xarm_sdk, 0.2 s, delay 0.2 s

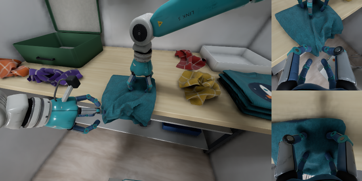R 497 18 826, 10 4 -99, -76 -65 -10, 72, tips 0 -43 123, 42 0 123, 0 43 123, -42 0 123. L 333 151 826, 51 -50 -69, -15 -85 51, 41, tips 0 27 123, 27 0 124, 0 -27 123, -27 0 123. Base. Head 5 42. Camera 159 7 1093, 74 7 -67, 9 -100 0
right.set_servo_cartesian([496.5, 18.2, 825.6, -174.3, -1.9, -49.6])
right.set_gripper_position(486)
right.move_thumb(0.0, -42.6, 122.7)
right.move_index(42.1, 0.0, 122.7)
right.move_middle(0.0, 42.9, 123.2)
right.move_ring(-42.4, 0.0, 123.4)
left.set_servo_cartesian([333.2, 151.2, 826.3, 144.0, -30.7, 10.6])
left.set_gripper_position(274)
left.move_thumb(0.0, 27.1, 122.9)
left.move_index(27.2, 0.0, 123.5)
left.move_middle(0.0, -27.0, 122.9)
left.move_ring(-26.8, 0.0, 122.8)
base.move(0.0, 0.0, 0.0)
head.move(5.1, 41.9)

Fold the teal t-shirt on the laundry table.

right.set_servo_cartesian([496.6, 18.2, 825.2, -174.3, -1.9, -49.6])
right.set_gripper_position(492)
right.move_thumb(0.0, -42.8, 122.7)
right.move_index(42.4, 0.0, 122.8)
right.move_middle(0.0, 43.6, 123.2)
right.move_ring(-42.7, 0.0, 122.7)
left.set_servo_cartesian([325.0, 177.0, 823.1, 144.0, -30.5, 10.6])
left.set_gripper_position(381)
left.move_thumb(0.0, 35.1, 122.9)
left.move_index(34.8, 0.0, 122.9)
left.move_middle(0.0, -35.0, 123.0)
left.move_ring(-34.8, 0.0, 122.8)
base.move(-0.1, 0.0, 0.0)
head.move(5.0, 41.8)
